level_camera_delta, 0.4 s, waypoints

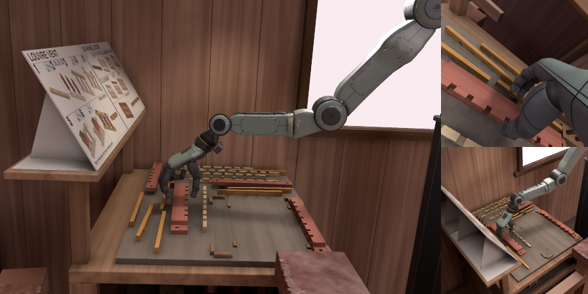R -107 517 1344, 0 100 0, -100 0 -7, 63, tips 20 15 149, 30 97 150, 8 97 150, -13 49 80. Base. Camera 592, 1 26 97, 100 -5 0

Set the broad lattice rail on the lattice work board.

R500524500500500500501t500500500i500499500m500500500r500500501 B500500500
